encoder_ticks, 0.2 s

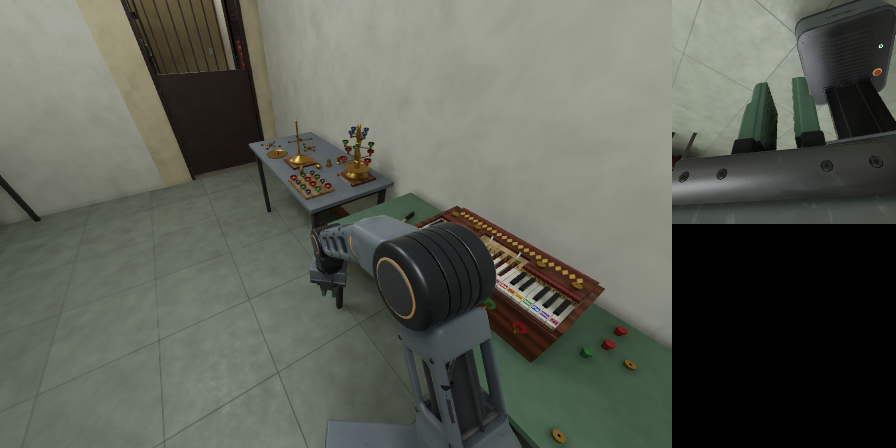R joints -27 26 103 0 51 34, 463 209 211, 0 0 -100, -12 -99 0, 17. Torso joints 472. Base. Camera 26 171 792, 78 4 -62, 5 -100 0
1736,2343,3220,2048,2628,2437,17,472,0,0,2048

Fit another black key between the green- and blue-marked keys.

1738,2345,3218,2049,2629,2435,17,472,3,0,2047
